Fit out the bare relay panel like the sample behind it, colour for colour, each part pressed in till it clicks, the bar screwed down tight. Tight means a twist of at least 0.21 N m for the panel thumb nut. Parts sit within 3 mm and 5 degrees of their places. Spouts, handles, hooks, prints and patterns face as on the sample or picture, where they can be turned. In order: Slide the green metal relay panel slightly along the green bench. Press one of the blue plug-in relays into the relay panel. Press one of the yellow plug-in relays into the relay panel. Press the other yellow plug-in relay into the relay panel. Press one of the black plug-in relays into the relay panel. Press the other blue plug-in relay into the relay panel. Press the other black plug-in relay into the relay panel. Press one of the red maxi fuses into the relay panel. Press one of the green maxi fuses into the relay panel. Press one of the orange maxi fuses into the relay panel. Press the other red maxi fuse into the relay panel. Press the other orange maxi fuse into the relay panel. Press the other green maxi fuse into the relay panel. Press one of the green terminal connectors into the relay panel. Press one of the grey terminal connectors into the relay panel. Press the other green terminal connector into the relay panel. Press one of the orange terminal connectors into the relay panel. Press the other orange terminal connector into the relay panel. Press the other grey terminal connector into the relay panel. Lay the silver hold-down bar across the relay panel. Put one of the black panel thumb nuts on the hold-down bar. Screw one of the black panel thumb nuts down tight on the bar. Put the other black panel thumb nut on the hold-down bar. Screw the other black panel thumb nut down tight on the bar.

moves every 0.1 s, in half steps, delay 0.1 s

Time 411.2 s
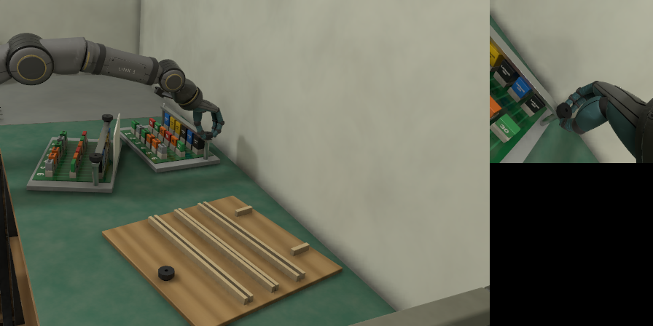C523 R489625584514599508582484555019t510525604i520559605m505554604e395571527

R500506502507546503500t506521493i499488497m500493497
R500504502507546503500
R500504502507546503500t508520493
R501504504507546503500t509520493
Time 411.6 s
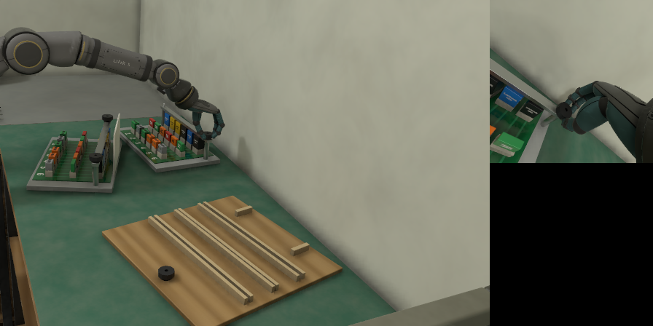C523 R489625584514599508594485531016t507526603i521558605m505552604e391569534

R501502504507546503500
R501502504507548503500t508520493i497489497m500493498
R501502506507546503500
R501502506505532503500
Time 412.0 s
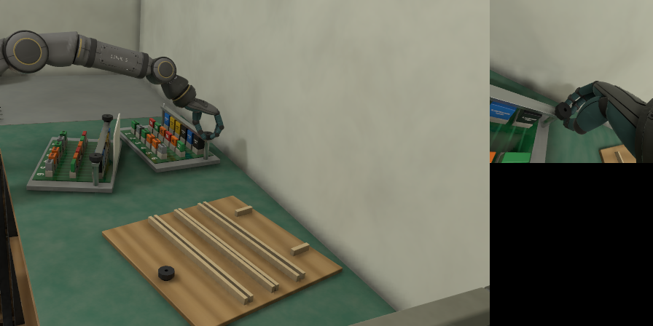C523 R489625583514599507599486504008t506531602i520556605m505547602e388573539

Rt509518494i499489497m499497499
Rm499497499
Rt510517494
Rt510517494i499489497m500497499
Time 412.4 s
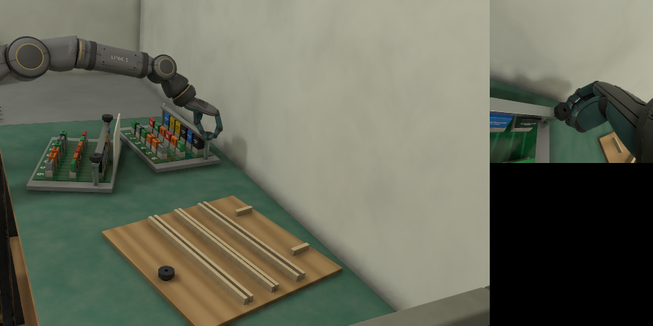C523 R489625583513599507599487497003t504534602i520554605m504544601e389576540

Rt510516494m500498500
R496498511502498498500t509508498i499494499m501503502
R494496513501496496500t508492502i499504500m501513503
R492494514503494493500t508481503i500510500m501519503
R492494514501488494500t509479503i500510500m500517502
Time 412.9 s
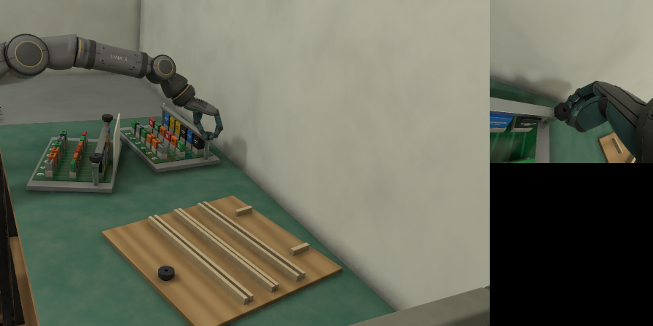C523 R489625584515599508599485498015t504529602i520558605m505555604e388573541

R492496512497464494500t512480502
R496498503491438494500t508489500i500503500
R500498498486416492500t501498500m500501500
R500498498484404491500t498502500
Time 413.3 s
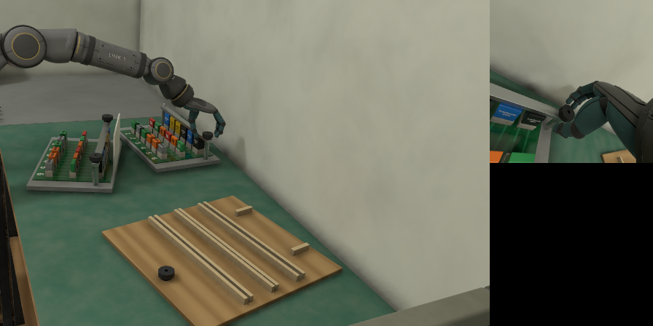C523 R488625586516598509595482527042t515511604i520565605m505565605e389567535

R500496500484400491500t498503500
R502492500486404490500
R503492495493432493500
R503494495497462496500
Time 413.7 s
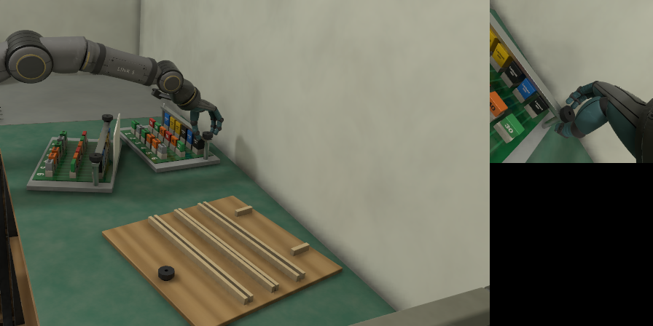C523 R488624586517598508565482574039t513513604i520565605m505565605e397573523

hold
hold
R500500498
Rt500503500i500498500m500498500
R502500498500502500500t500505500i500495500m500495500
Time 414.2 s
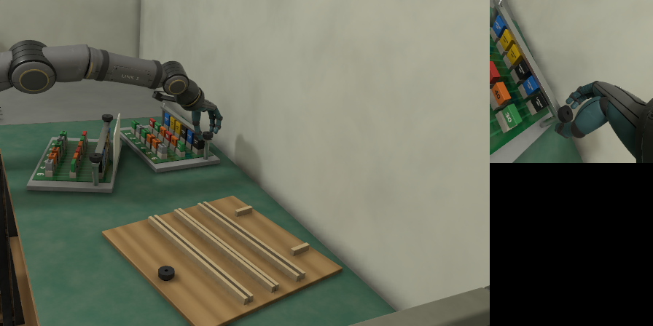C523 R488624585516598509561482577038t513514604i520565605m505564605e398575522

R502500500
Rt500504500i500495500m500495500
Rt500504500i500496500m500495500
R500502500i500496500m500495500
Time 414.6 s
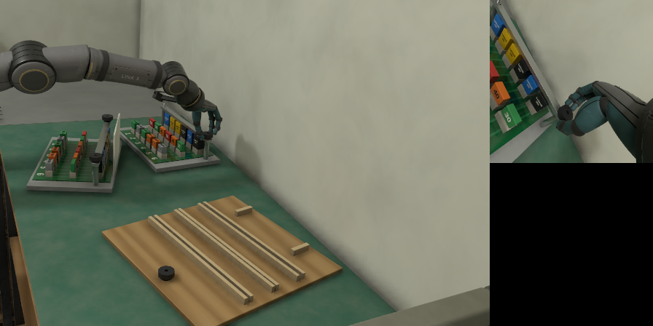C523 R488624585517598509562482577027t513519604i520559605m505558605e398575523

R500504500500502500500t499504500i500495500m500498500
R500506500502516502500t500503499i499498499
R500506498505530503500t501512497i499495499m500495498
R500506498507542505500t502520494i498491497m500490496
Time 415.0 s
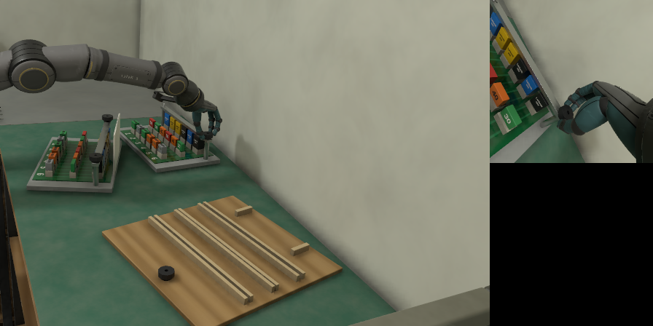C523 R488625586517598509567482572024t513520604i520557605m505557605e397573523

R502504498509546504500t503521493i499490497m500489495
R502504498509548504500t503521493i499489497m499488495
R502502498509548504500
R502502498507550505500t506520494
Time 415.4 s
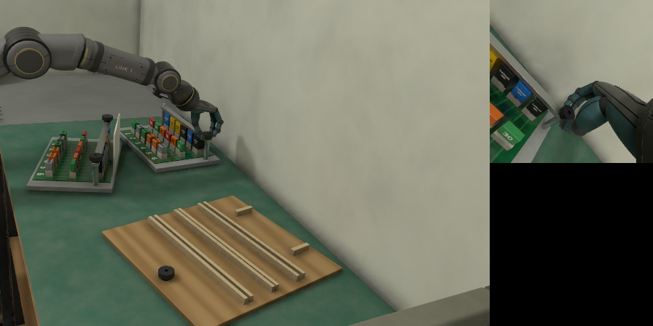C523 R488625586516598510584481551021t509523603i521555605m505558605e393568528

R503502495507548505500t508520494i498491498
R503502495505540503500
R503502493504530501500t510520493m499486495
R503502493502522502500
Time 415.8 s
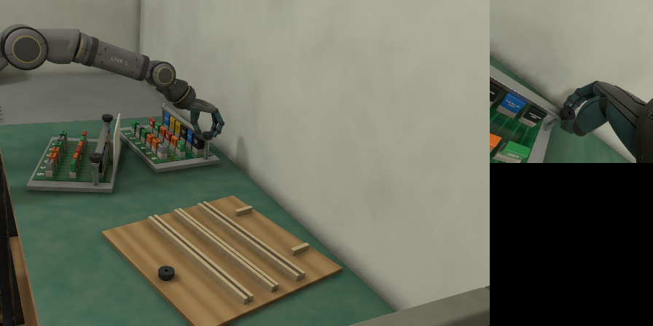C523 R488625586516598509594481529021t508523603i521554605m505558605e389568535

R503502493502518502500t511521493i497492497
R503502493502518502500
R503502495502518502500
R503502495502518502500t512521493i497491497m500487495
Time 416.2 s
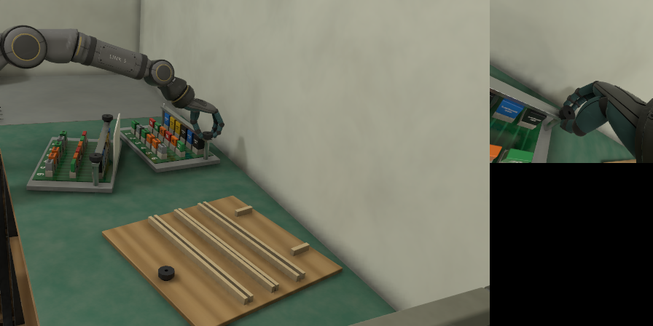C523 R488625586517598509596482520021t509523603i521555605m504557605e388569537

R503502493502518502500
R503502493502518502500
R503502493502518502500
R503502493502518502500
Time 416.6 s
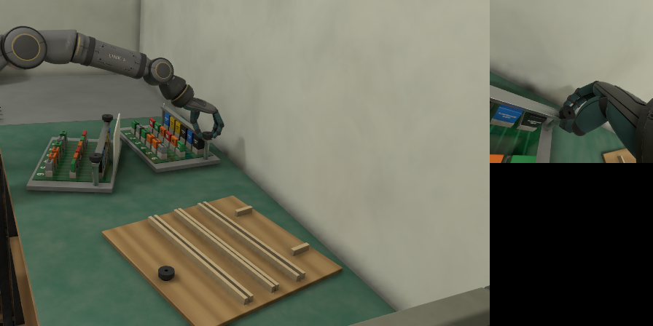C523 R488625586516598509598483511021t511522604i521555605m505557605e387570539

R503502493502518502500
R503502493502520502500
R503502493502520502500t512521493i497490497
R503502493502520502500
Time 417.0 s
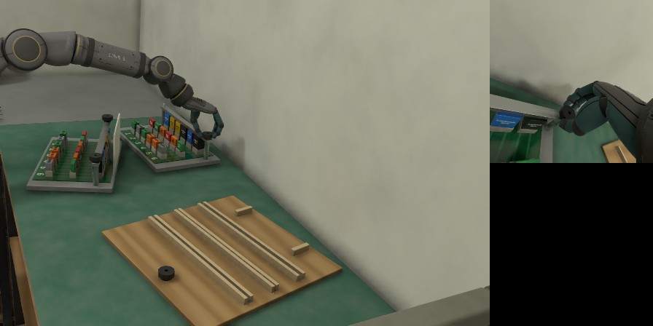C523 R488625586517598509599483501021t511522604i521554605m505557605e387572541

R503502493502518502500
R503502493502518502500
R502500498500496500500
hold
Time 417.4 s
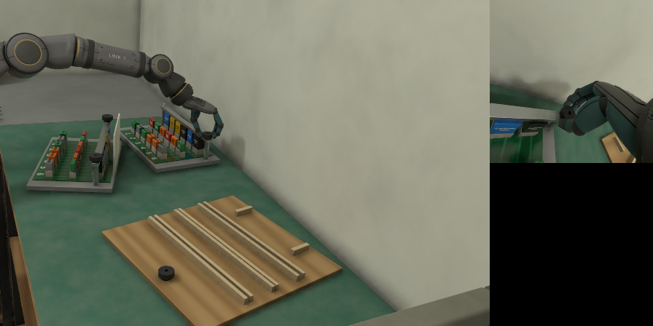C523 R488625586517598509599484494021t511522604i521554605m505557605e387575542

hold
hold
hold
R502498498498486498500t506511498i498495499m500493498
R500498498495474497500t499500500i500499500m500499500
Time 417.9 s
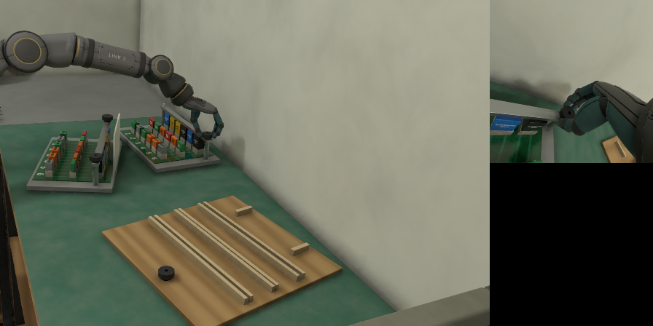C523 R488625586516598509599484499021t513522604i521554605m504557605e387573541

R500496498495474497500t500499500i500501500m500501500
R500490498t500499500i500502500m500502500
R501464496500494500500t500498500i500502500m500502500
R500438488t500498500i500503500m500503500
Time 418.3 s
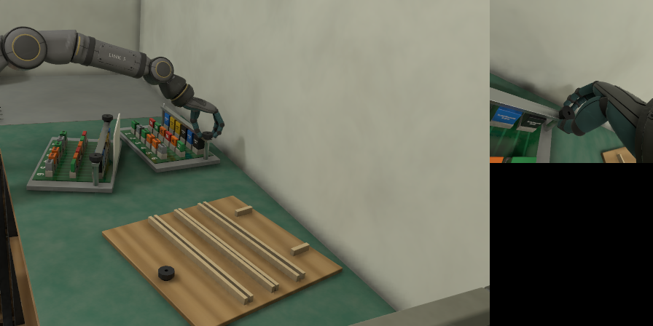C523 R488624586517598509598482512026t512519604i521557605m504559606e387569539

R499438451500494500500t500493500i500509500m500507500
R495462411500492500500t500498500i499504500m501501500
R493490377498490500500t500497500i499504500m501501500
R490506365498488500500
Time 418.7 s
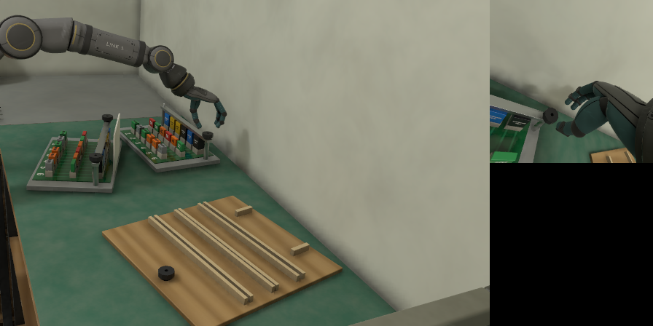C523 R488616577516598510597482516035t512515604i521563605m505563606e385558532

R490512361498486498500
R491514359498484498500
R491514359498482498500t501500500
R491514359498482500500
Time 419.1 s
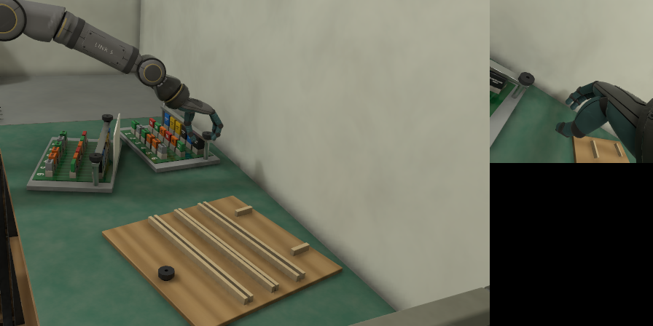C523 R487618554517598510595481524036t512515604i520564605m505563606e385548515

R492514361498482500500
R492514361500482500500
R492514361498480498500
R491512359500480498500
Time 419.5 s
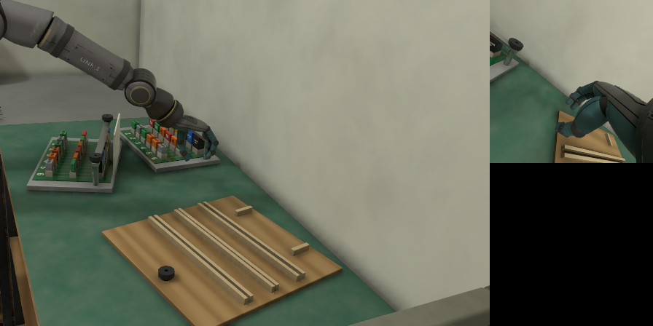C523 R485621530516598510592482534036t513515604i520564605m505563606e386547492

R493512359498480498500
R493512359500480500500
R493514359498482498500
R491514359498482498500
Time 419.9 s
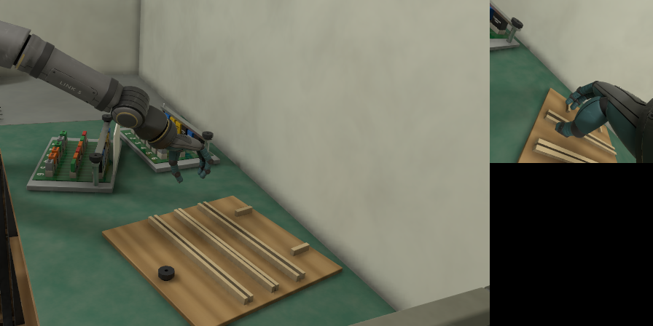C523 R484623506515598511587481545036t513515604i520564605m505563606e383554472

R491516359498482498500
R492516361498482500500
R492516361500484500500
R492516361498484500500
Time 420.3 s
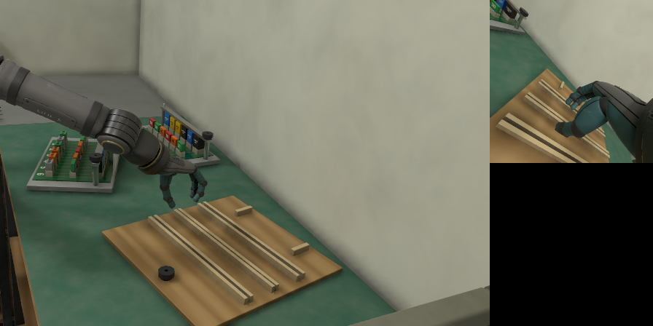C523 R483625482515598512582481554036t513515604i520564605m505563606e381563461

R492520361498486498500
R493526367498488498500
R493540389500490498500
R494548418500492500500
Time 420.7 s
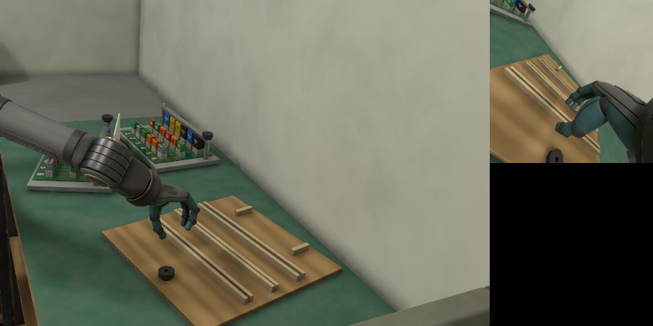C523 R481629459515598512577480561036t513515604i520564605m505563606e383576456

R497540452
hold
hold
hold
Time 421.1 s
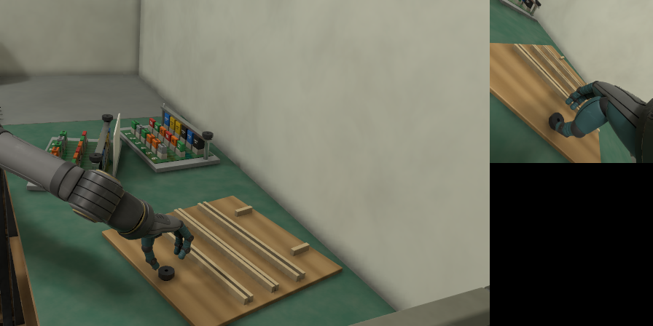C523 R481635450515598513575480563036t513515604i520564605m505563606e385583457

hold
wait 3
R501498504
hold
hold
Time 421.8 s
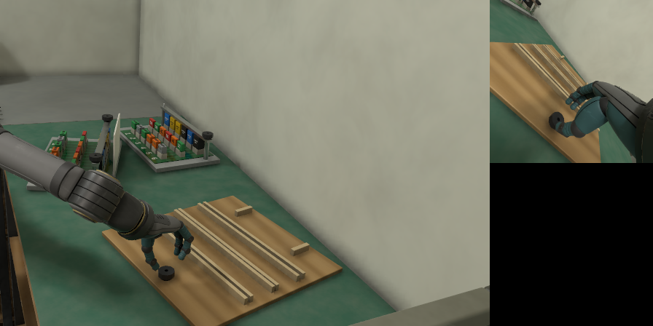C523 R481635451515598513575481563036t513515604i520564605m505563606e385583457

hold
R498514498
R495528497498502500500
R495538497
R498532498
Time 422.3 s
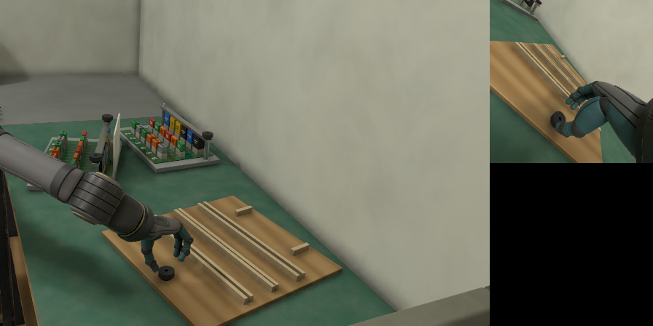C523 R480638450515598512575481563036t513515604i520564605m505563606e385584457

R500522500
hold
hold
Rt499502500i500497500m500496500
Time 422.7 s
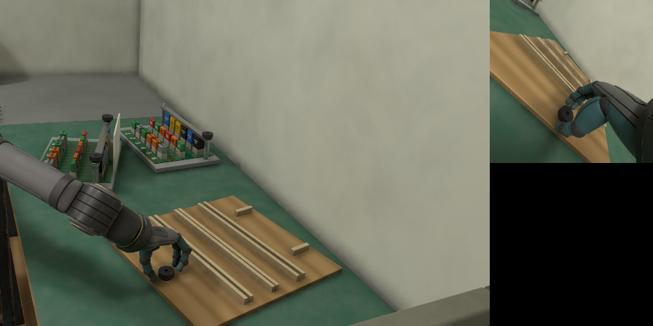C523 R480641450515598512576481563036t513515604i520564605m505563606e385585457

Rt499505500i500495500m500494500
R500502502i500495500
Ri500495500m500494500
Rt500504500i500495500m500494500
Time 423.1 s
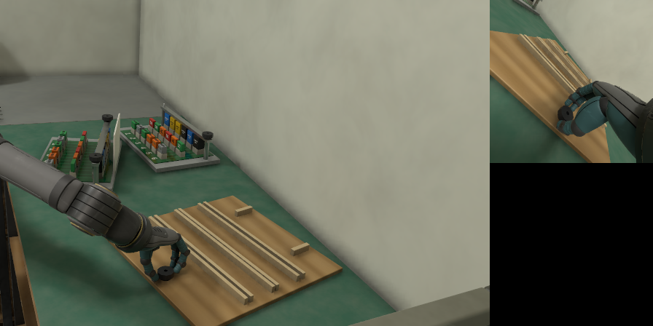C523 R480641450514598512576481563027t513518604i520558605m505557606e385585456

Rt500501500i500494500m500499499
Rt500499500i500494500m500500499
Rt500503500i499498500m500497499
Rt501508499i499498499m500494499
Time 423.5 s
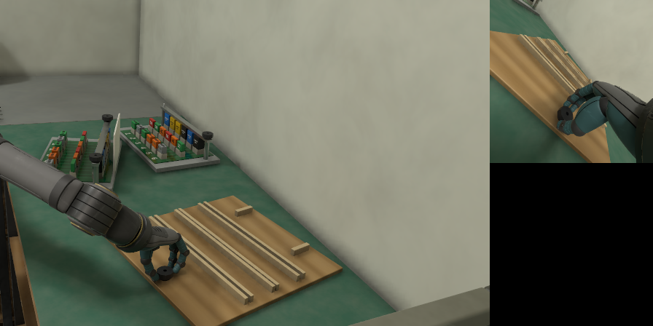C523 R480641450515598512576481563025t512518604i521555606m505556605e385585456

Rt501512498i499496498m500493498
Rt501512497i499495498
Rt501512497i499494498m500493498
hold
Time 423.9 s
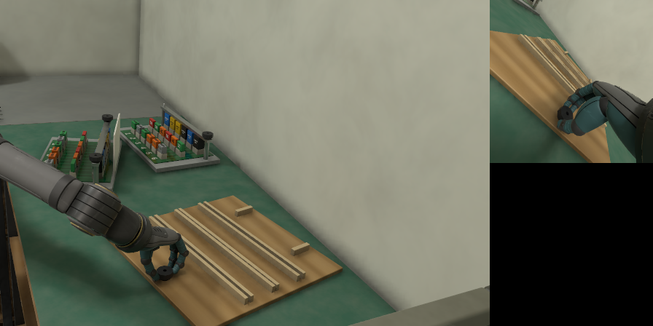C523 R480641450515598512576481563023t513519604i520555605m505554605e385585456

hold
R500470508
R500442520
R498422553
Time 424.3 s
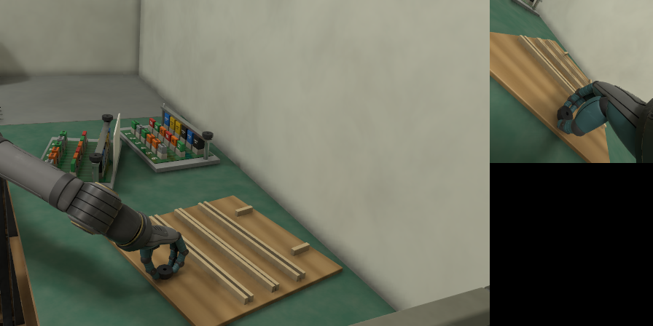C523 R480637451515598512576481563023t513519604i520555605m506554606e384582456

R495430589502502500500
R492450618
R491466632e473428509
R490478638500502500500e483436519
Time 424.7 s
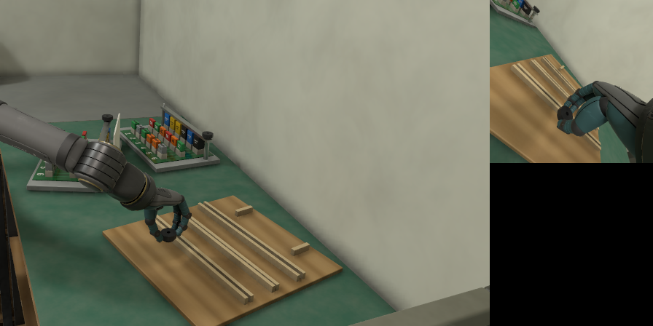C523 R479628468515598512576481562023t513519604i520555605m506554606e379568456

R490480640500502500500e491442528
R490482640500504500500e499446537
R492482640
R492484640502504502500
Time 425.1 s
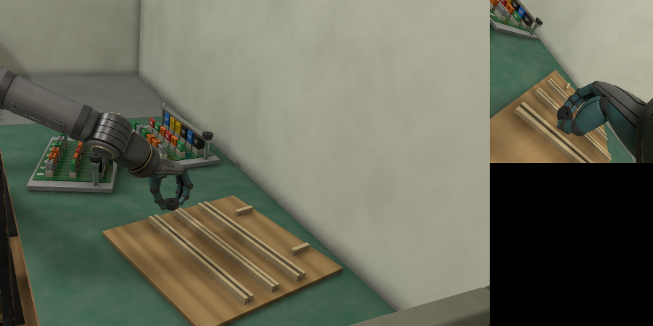C523 R477624492515598512578481560023t513519604i520555605m506554606e378558462

R492484640
R490484640
R490484640500502500500
R490482640500504500500
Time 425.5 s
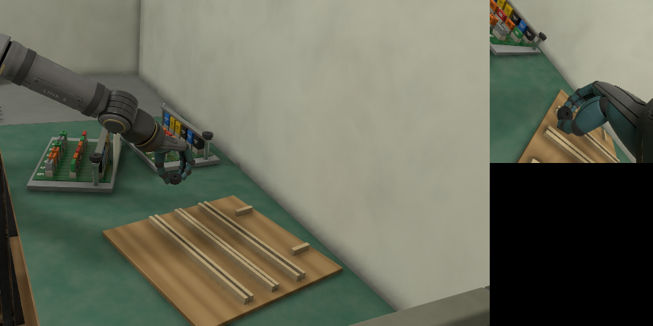C523 R476622516515598512579481559022t513519604i520555605m506554606e380551473

R492482640
R492482638500504500500
R492482638502504500500
R490482638
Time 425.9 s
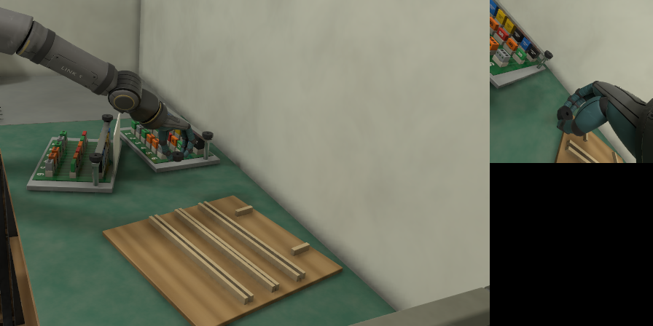C523 R474619540515598512580481557022t513519604i520555605m506554606e383545488

R490482638500504500500
R492482640500504500500
R492482640500504500500
R492482640
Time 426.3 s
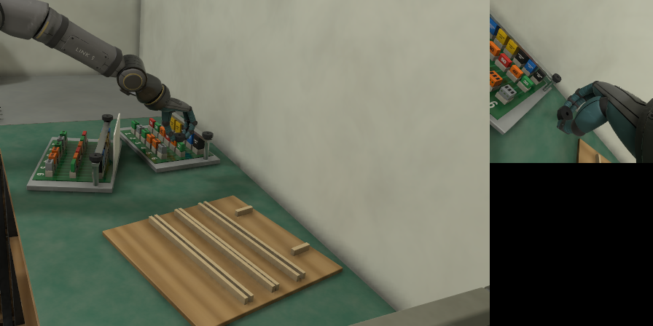C523 R473616563515598512581481555022t513519604i520555605m506554606e383544507

R490484640500502500500
R488484641500502500500
R488484641
R490490640502502500500i500495499m499493497
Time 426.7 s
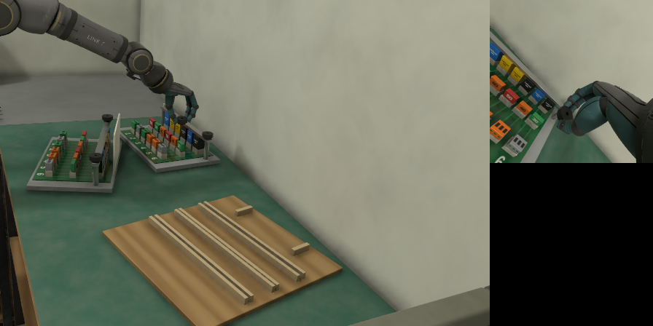C523 R471613587514598512582482554022t513519604i520555605m506554606e382548524

R491502634
R493524611500502498500
R493544581500502498500
R496540544
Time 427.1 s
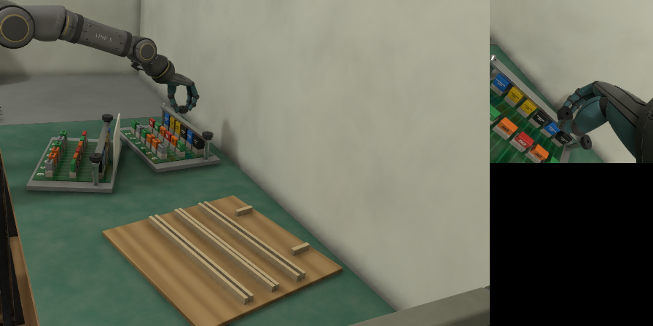C523 R470616607515598512583482553022t513519604i521555605m505554605e382559538

hold
hold
hold
hold
hold
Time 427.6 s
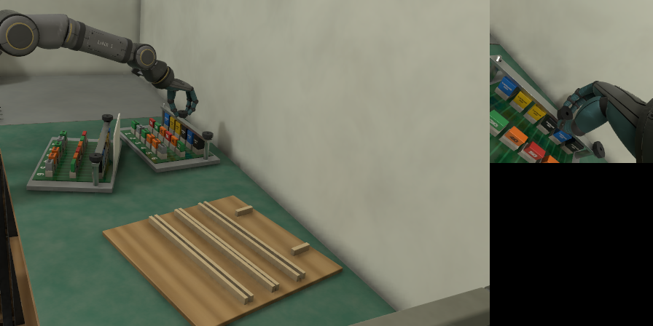C523 R469619610515598512583481553022t513519604i521554605m505554605e382562540

hold
R501498496
hold
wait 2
B500501500
